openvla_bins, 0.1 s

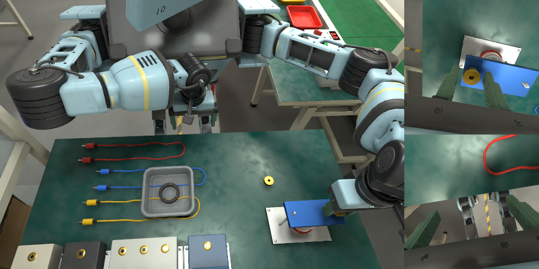R -27 -34 738, -2 55 84, -99 8 -7, 110. L 299 166 517, -3 56 83, -100 3 -5, 40. Base. Camera 644, 2 -55 -83

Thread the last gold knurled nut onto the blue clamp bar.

128 128 128 128 128 128 255 128 124 122 128 128 127 93 128 128 128
